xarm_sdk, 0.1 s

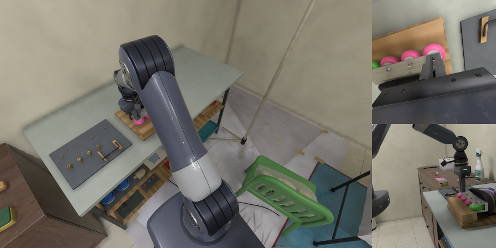R 582 29 99, 0 -1 -100, -25 97 -1, 9. Base. Camera -5 143 720, 52 -36 -78, -55 -83 1
arm.set_servo_cartesian([581.8, 29.5, 98.9, -179.5, 0.1, -165.6])
arm.set_gripper_position(69)
base.move(0.0, 0.0, 0.0)

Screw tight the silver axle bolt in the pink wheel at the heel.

arm.set_servo_cartesian([582.1, 29.3, 98.8, -179.4, 0.2, -165.6])
arm.set_gripper_position(180)
base.move(0.0, 0.1, 0.0)
